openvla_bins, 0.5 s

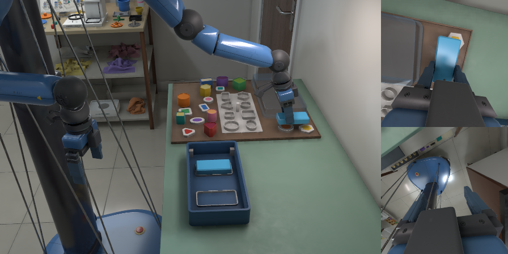R -271 104 977, 3 83 56, -23 55 -80, 94. L 355 -42 1343, 29 79 54, 2 56 -83, 49. Base. Camera 793, -3 -83 -56

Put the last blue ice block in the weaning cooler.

128 128 128 128 128 128 255 92 132 78 128 128 128 104 128 128 128
